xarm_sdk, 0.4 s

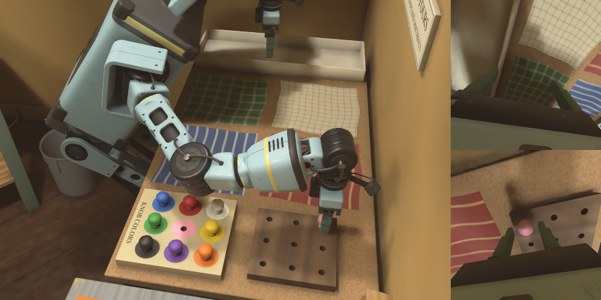R 547 -570 858, 1 1 -100, -14 -99 -1, 50. L 431 29 962, 0 0 -100, 0 -100 0, 110. Base. Camera 346 -1299 1730, -3 74 -67, 100 3 -1
right.set_servo_cartesian([546.9, -569.7, 857.6, -179.6, -0.2, -7.9])
right.set_gripper_position(385)
left.set_servo_cartesian([431.0, 29.1, 961.8, 180.0, 0.0, 0.0])
left.set_gripper_position(850)
base.move(0.0, 0.0, 0.0)

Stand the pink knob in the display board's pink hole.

right.set_servo_cartesian([547.3, -569.9, 843.6, -179.7, -0.5, -7.9])
left.set_servo_cartesian([431.1, 29.4, 961.5, 180.0, 0.0, 0.0])
